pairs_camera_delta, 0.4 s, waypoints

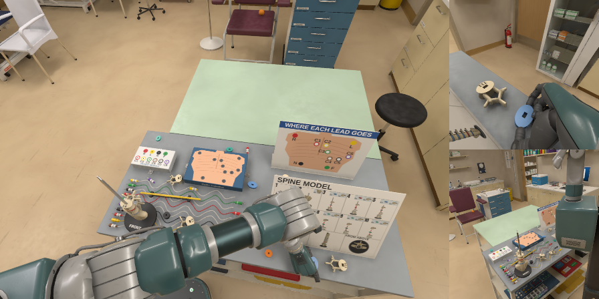R 341 438 864, 53 41 74, 16 81 -56, 25, tips 17 19 106, 17 74 106, 6 44 71, -10 40 63, -21 39 57. Base. Camera 969, -5 -58 -82

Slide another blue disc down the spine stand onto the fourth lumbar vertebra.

position x=+0 y=-3 z=-2 rotation rx=+0.0 ry=-0.2 rz=-0.1 grip=-14 thumb thumb_x=+0 thumb_y=+8 thumb_z=-1 index index_x=+1 index_y=-8 index_z=-1 middle middle_x=+0 middle_y=+0 middle_z=-5 ring ring_x=+0 ring_y=+0 ring_z=-5 little little_x=+0 little_y=+0 little_z=-4 | base forward=+0 left=+0 turn_left=+0.0
